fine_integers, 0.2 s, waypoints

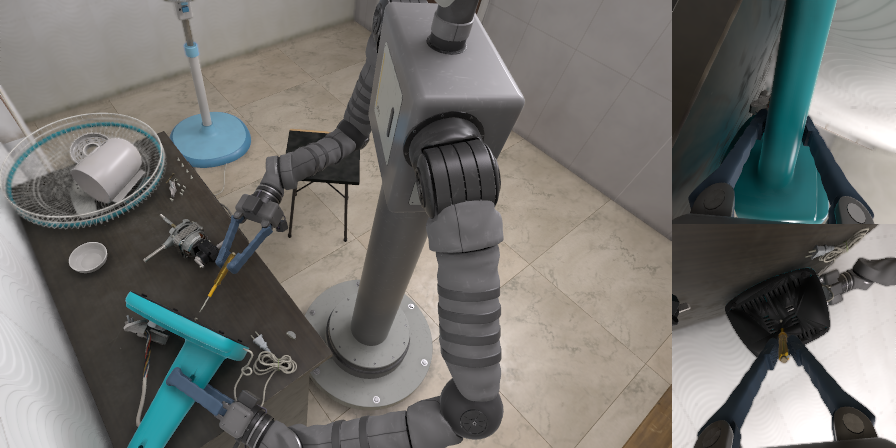R 429 168 891, 47 85 -24, -83 52 20, 13. L 509 384 816, 83 -56 4, 14 27 95, 48. Camera 293 672 1675, -10 -61 -79, -99 8 7
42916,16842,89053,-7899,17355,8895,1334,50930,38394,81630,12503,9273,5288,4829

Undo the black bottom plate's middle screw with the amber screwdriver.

42941,16802,89076,-2844,19769,12079,0,50871,38397,81443,12513,9304,5239,3450
